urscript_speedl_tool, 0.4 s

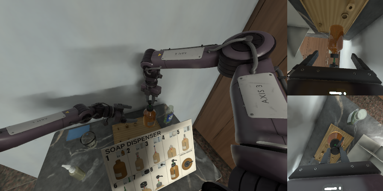R 42 415 465, 0 100 1, 82 1 -57, 28. L -72 479 417, 82 47 32, -36 0 93, 110. Base. Camera 651, 0 62 78, 100 0 0

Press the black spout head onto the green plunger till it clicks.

speedl(in_tool([0.001, -0.003, -0.033, 0.00, 0.00, 0.00]), a=5) # right
rq_move(208) # right
speedl(in_tool([0.001, 0.002, 0.001, 0.00, 0.00, 0.00]), a=5) # left
rq_move(0) # left
set_base([0.000, 0.000, 0.000])
